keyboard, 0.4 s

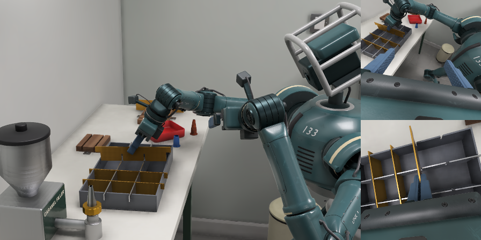R -144 622 1443, -54 84 6, 11 0 99, 2. L 136 419 1131, -16 45 88, 99 5 16, 110. Base. Camera 713, 0 34 94, 100 -1 0

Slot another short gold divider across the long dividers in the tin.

R> a1 f10 x2
